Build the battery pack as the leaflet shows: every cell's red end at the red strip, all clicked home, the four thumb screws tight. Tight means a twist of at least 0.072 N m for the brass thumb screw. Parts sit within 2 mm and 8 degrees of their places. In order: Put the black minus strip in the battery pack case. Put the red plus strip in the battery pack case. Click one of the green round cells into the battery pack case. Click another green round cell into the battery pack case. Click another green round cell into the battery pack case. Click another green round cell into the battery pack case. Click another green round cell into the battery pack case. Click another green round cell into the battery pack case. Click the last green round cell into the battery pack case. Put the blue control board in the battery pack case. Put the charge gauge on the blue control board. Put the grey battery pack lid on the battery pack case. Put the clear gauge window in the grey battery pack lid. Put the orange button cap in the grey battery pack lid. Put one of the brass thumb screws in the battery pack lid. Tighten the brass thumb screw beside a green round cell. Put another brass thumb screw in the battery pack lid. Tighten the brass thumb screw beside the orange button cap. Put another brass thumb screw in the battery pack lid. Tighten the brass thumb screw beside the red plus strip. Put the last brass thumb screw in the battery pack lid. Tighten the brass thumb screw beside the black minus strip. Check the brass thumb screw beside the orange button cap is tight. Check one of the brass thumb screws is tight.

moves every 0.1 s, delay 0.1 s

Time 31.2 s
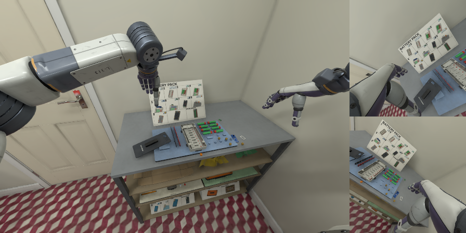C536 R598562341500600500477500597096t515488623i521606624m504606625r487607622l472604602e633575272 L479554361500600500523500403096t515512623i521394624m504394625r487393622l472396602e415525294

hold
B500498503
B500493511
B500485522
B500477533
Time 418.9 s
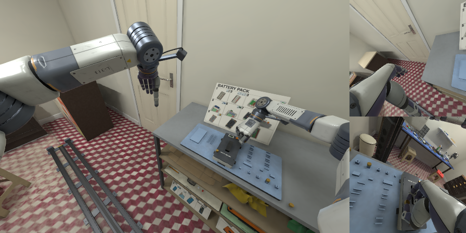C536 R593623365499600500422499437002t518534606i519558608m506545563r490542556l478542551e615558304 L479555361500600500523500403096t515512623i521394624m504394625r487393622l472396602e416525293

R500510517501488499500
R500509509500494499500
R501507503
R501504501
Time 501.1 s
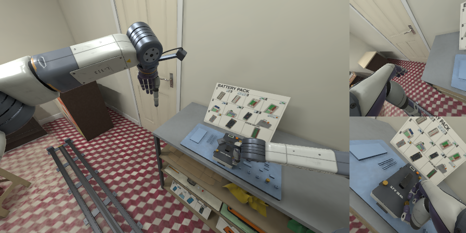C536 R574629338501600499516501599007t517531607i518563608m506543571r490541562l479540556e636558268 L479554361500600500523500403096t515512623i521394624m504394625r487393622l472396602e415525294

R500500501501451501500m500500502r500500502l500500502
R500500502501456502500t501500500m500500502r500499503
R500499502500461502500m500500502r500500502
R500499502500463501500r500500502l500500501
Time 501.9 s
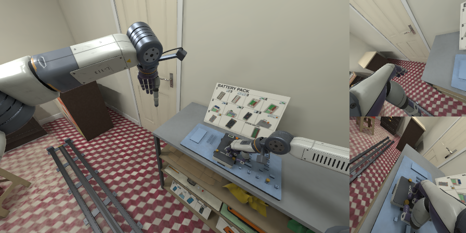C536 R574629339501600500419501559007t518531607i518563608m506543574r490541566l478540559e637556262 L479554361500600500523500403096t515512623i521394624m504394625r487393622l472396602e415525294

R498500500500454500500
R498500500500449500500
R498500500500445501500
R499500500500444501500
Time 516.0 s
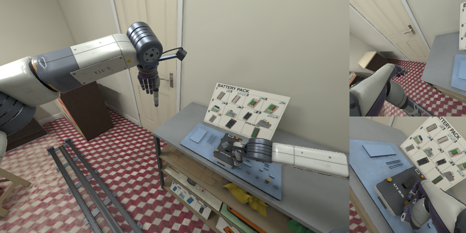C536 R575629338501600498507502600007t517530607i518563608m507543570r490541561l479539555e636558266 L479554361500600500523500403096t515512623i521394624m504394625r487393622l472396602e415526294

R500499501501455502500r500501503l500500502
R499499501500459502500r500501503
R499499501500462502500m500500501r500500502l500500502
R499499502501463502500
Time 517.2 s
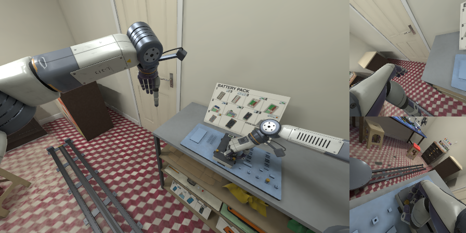C536 R574629339500600500401500487007t517531606i518563608m507543574r490540566l479539560e633560276 L479554361500600500523500403096t515512623i521394624m504394625r487393622l472396602e415525294

R499500499500445501500
R500500499500455500500
R500501499499470499500
R500503499499485499500
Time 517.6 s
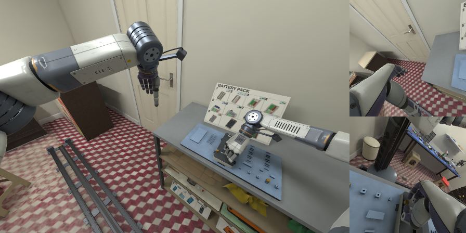C536 R573629338499600500427499432007t517531606i518563608m507543574r490540566l479539560e626562290 L479554361500600500523500403096t515512623i521394624m504394625r487393622l472396602e415525294

hold
hold
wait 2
Rt500505500i500495500
hold
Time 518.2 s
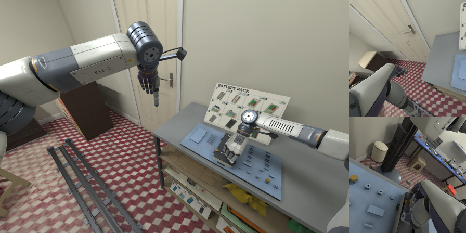C536 R573630338499600499429499429007t517531606i518563608m507543574r490540566l479539560e626563291 L479554361500600500523500403096t515512623i521394624m504394625r487393622l472396602e415525294

Ri500495500
Rt500498499i500499499
Rt500501498i500497498m500500499r500500499l500500499
Rt501504497i501495497m500500497r500500497l500500497
R501500500500503500500i501494497
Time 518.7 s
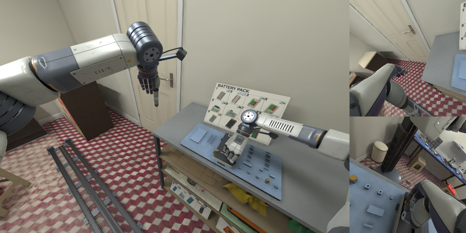C536 R573629338500600499429499429002t518534605i518559608m507543573r490540565l479539558e626563291 L479554361500600500523500403096t515512623i521394624m504394625r487393622l472396602e415525294

R501500501500514500500t500505498i501494497m500500497r500500497l501500497
R501501501500529499500m500500497r500500497l501501497
R501501502500544499500i501493497m500500497r500500497
R501501502500554499500m500500497r500500497l500500498
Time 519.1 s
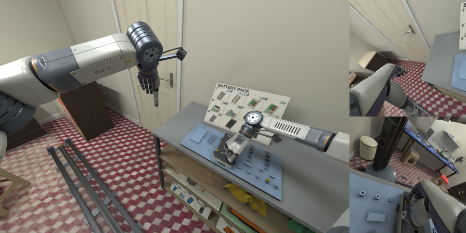C536 R573630339501600499406500465001t517534605i518559608m507543568r490540561l479540554e630562284 L479554361500600500523500403096t515512623i521394624m504394625r487393622l472396602e415525294

R502501502500560500500m500500497r500500497l500500498
R502501502501559500500m500500497l500500498
R502501502501554500500
R502501501500548499500m500501497r500501498l500501499
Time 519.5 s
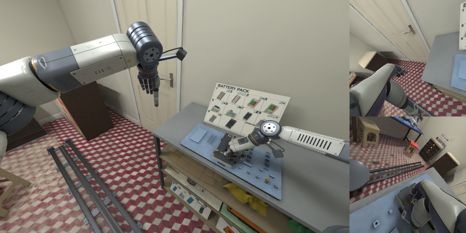C536 R574630339500600499408501539001t518534605i518559608m507543565r490540558l479540552e636557268 L479554361500600500523500403096t515512623i521394624m504394625r487393622l472396602e415526294

R502501501500543500500e506495476
R502501501500540500500
R502501501500538500500m500501499r499502499l500501499
R501501501500537500500
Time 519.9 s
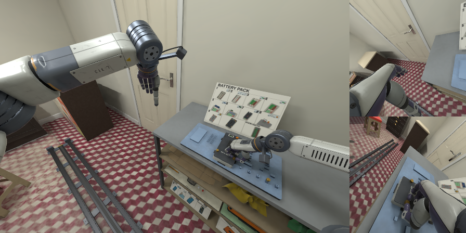C536 R574629339500600498435502576002t518534605i518559608m507545563r490541557l478541551e638555260 L479553361500600500523500403096t515512623i521394624m504394625r487393622l472396602e416525294

R501501501500537500500
R501501501500538499500
R501501501500539499500
R501501501500545499500
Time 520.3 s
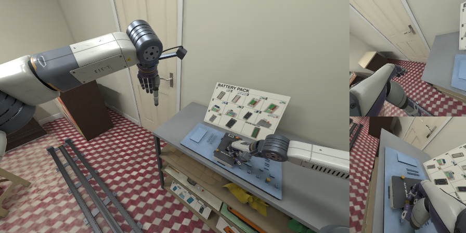C536 R574629338500600498481502598002t518534606i518558608m507545563r490542556l478542551e638555261 L479554361500600500523500403096t515512623i521394624m504394625r487393622l472396602e416525294

R502501501500551500500
R502501501500556499500e488513546
R501501500499558499500e481513556
R501502500499561499500
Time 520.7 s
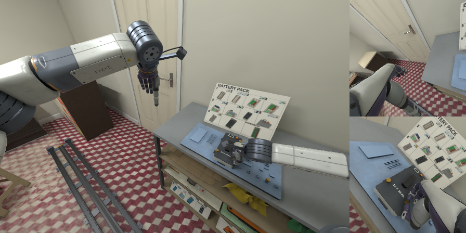C536 R575630338498600499558502581002t517534606i518558608m507545563r490542556l478542551e633561276 L479555361500600500523500403096t515512623i521394624m504394625r487393622l472396602e415526294

R501502500499561499500
R501502500498561498500e470511552
R501502500498561498500
R500501501498554498500
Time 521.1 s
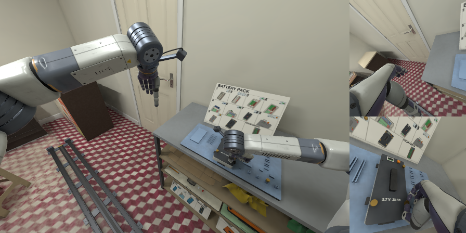C536 R575629338499600500599501514002t516534606i518558608m507545563r490542556l478542551e623565296 L479554361500600500523500403096t515512623i521394624m504394625r487393622l472396602e416525294

R500502501498545499500e482504523
R501502501498529500500
R501501501499514500500
hold
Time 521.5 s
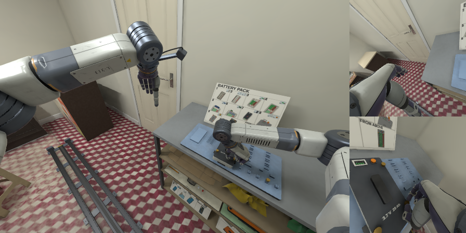C536 R574629338499600500598501481002t516534606i518558608m507545563r490542556l478542551e618566302 L479554361500600500523500403096t515512623i521394624m504394625r487393622l472396602e416525294

R502502501499501500500t503506498r500501500
hold
R502501501t502504498i501496498
R501500501t500501500i500499500r500499500
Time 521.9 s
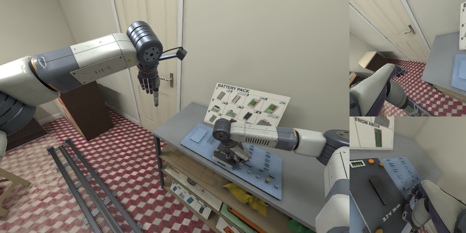C536 R574629338499600500598501480002t516534606i518558608m507545563r490543556l478542551e618566302 L479554361500600500523500403096t515512623i521394624m504394625r487393622l472396602e416525294

R502500501499496500500t500498500i500502500
R502500501499484500500t500496500i500504500e505495495
R502500500499469501500
R501500500499455501500
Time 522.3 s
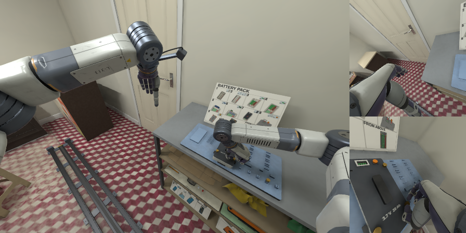C536 R575629338499600499600501499007t515530606i518561608m507545563r490542556l478542551e619564299 L479554361500600500523500403096t515512623i521394624m504394625r487393622l472396602e415525294

R501500500499446501500t501501500i499502500m500499504r500499502l500499501
R501500500500441500500m500499506r500499506l501498505
R501500500501440501500m500500506l500499504
R500500500501440501500t501500500m500500506l500500503
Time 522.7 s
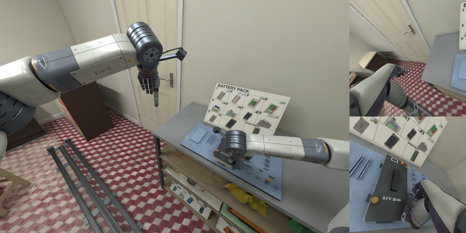C536 R575629338499600498573502568007t517531606i518563608m507544568r490541561l478540555e629562285 L479554361500600500523500403096t515512623i521394624m504394625r487393622l472396602e415525294

R500500501500441501500m500499504r500500502l500500502
R500501501500442501500r500500502l501499502
R500500501501444501500r500500502l501499503
R500500501501450502500m499500502r500500502e508493464
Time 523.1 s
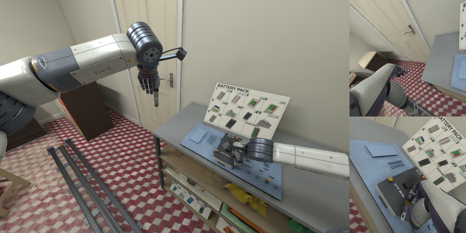C536 R575629338501600497505503600007t517531606i518563608m507543572r490541564l479539557e636557265 L479554361500600500523500403096t515512623i521394624m504394625r487393622l472396602e415525294

R500500501501456502500r500500502l500500502
R500500502500460502500
R500499501500462501500
R499499502500463502500
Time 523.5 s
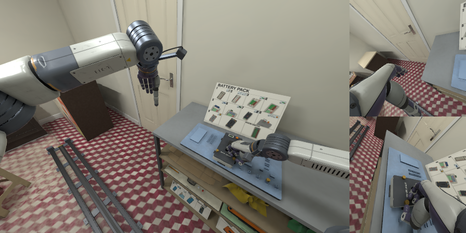C536 R574629339501600498450502587007t517531606i518564608m506543574r490541566l478539559e638555259 L479554361500600500523500403096t515512623i521394624m504394625r487393622l472396602e415525294

R499500501500463501500
R499500501501461501500
R499500500501459501500
R499499501500456501500
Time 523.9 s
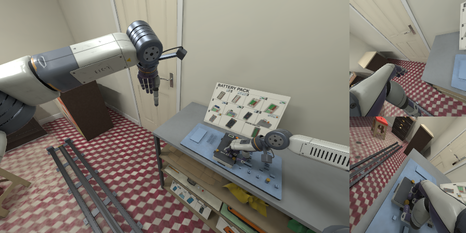C536 R574629339501600499410501544007t517531606i518564608m506543574r490541566l478539559e637556263 L479554361500600500523500403096t515512623i521394624m504394625r487393622l472396602e415525294

R498499500500450501500
R498500500500444501500e488508542
R498500499500441501500
R498500500500442501500e480505548
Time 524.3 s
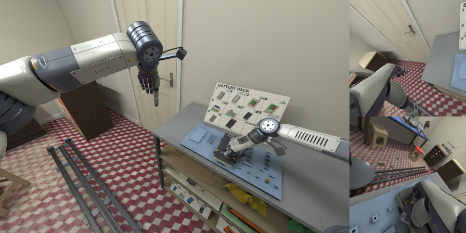C536 R574629339500600500402500482007t517531606i518564608m506543574r490541566l478539559e632560278 L479555361500600500523500403096t515512623i521394624m504394625r487393622l472396602e415526294

R499501499500450500500
R500501499500461500500
R500502499500477499500
R500503499
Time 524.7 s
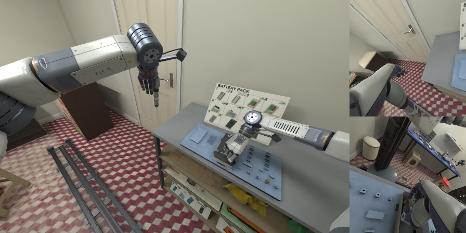C536 R573630338499600500425499434007t517531606i518564608m506543574r490541566l478539559e627562289 L479555361500600500523500403096t515512623i521394624m504394625r487393622l472396602e415526294

hold
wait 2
Rt500501500i500498499
Rt500505500i501495500
Ri501495500
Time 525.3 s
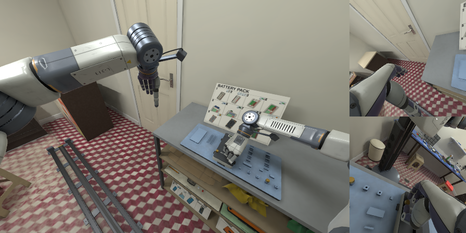C536 R573630338500600500426500433006t517531606i518563608m506543574r490541566l478539559e626562290 L479555361500600500523500403096t515512623i521394624m504394625r487393622l472396602e415526294

Ri500495500
Rt500498500i500499499
Rt501500499i501497498m500500499r500500499l500500499
Rt501503497i501495496m500500497r500500497l501500497
Rt501505497i501494497
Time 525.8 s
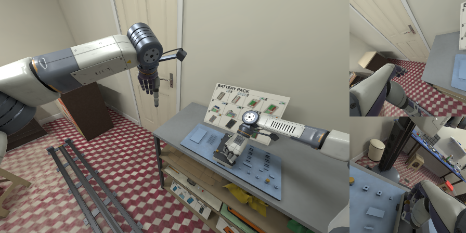C536 R573630338500600500426500433002t518534605i518559607m506543572r490541564l479539557e626562290 L479555361500600500523500403096t515512623i521394624m504394625r487393622l472396602e415526294

Rt500505498i501494497m501500497r500500497l501501497
R501500500500508500500m501500497r500500497
R501500501500521500500m500500497l500500498
R501500501500537500500i501494497m500500497r500500497l500500498
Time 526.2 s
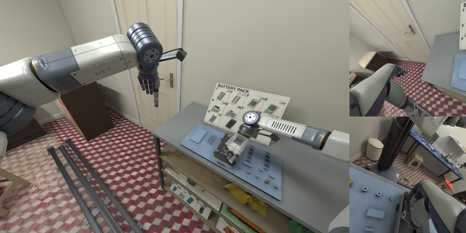C536 R573630338500600500419500442001t517534606i519559607m507543568r490541561l479540555e628562287 L479555361500600500523500403096t515512623i521394624m504394625r487393622l472396602e415526294

R501500501500549500500m500500497l500500498
R502500501500556500500m500500497r500501497l500501498
R502500501500559500500
R502500501500556500500m500501498r500501498l500501498e513492458
